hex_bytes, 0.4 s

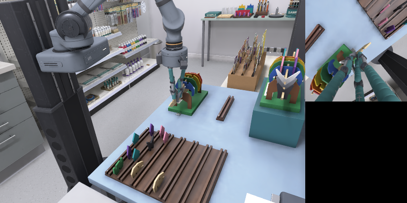R 58 429 797, -1 100 -2, -52 -2 -85, 18. Base. Camera 1342, -5 49 87, 100 9 0

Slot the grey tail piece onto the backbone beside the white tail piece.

8017FE719800800800DB7800800800
